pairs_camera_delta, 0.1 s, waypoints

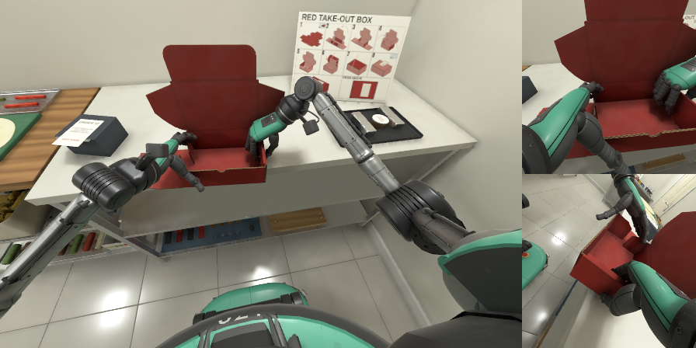R 4 -57 551, -3 60 80, -99 9 -10, 3, tips 20 40 121, 27 58 124, 4 59 122, -13 59 122, -27 61 109. L -167 -31 488, 52 24 82, 29 85 -43, 96, tips 15 34 109, 21 -126 110, 5 -126 112, -14 -128 108, -30 -122 87. Base. Head -11 46. Camera 429, 2 -61 -79

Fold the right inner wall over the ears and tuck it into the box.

R: position x=+0 y=-2 z=+4 rotation rx=+0.0 ry=+0.0 rz=-2.4 grip=-3 thumb thumb_x=-1 thumb_y=+29 thumb_z=-15 index index_x=-7 index_y=-22 index_z=-11 middle middle_x=+1 middle_y=-6 middle_z=-3 ring ring_x=+0 ring_y=-1 ring_z=+0 little little_x=+0 little_y=+0 little_z=+0 | L: position x=-1 y=+0 z=+2 rotation rx=-1.0 ry=+1.3 rz=+0.0 thumb thumb_x=+1 thumb_y=+0 thumb_z=+0 index index_x=+0 index_y=+0 index_z=+0 middle middle_x=-14 middle_y=+1 middle_z=-1 ring ring_x=+19 ring_y=+12 ring_z=+4 little little_x=+0 little_y=-1 little_z=-1 | base forward=+0 left=+0 turn_left=+0.0 | head pan=-0.1 tilt=+0.0
